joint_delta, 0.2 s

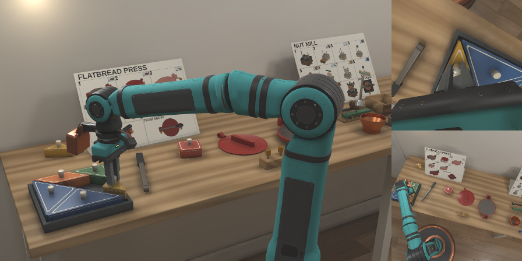R joints -83 -9 111 0 78 0, 125 494 936, 0 -1 -100, -99 13 0, 17. Base. Camera -957 -107 1593, 88 29 -39, 30 -95 -2

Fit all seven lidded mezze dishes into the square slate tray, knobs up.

R500500508500492500483
